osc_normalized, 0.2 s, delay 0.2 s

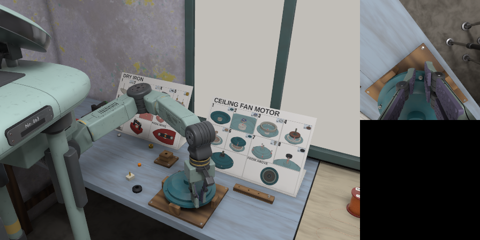R 333 -437 868, 0 0 -100, -62 79 0, 16. Base. Camera -411 -629 1569, 84 28 -47, 31 -95 -2

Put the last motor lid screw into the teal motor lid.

[0.003, -0.005, 0.091, 0.000, 0.000, 0.014, 0.73, 0.000, 0.000, 0.000]
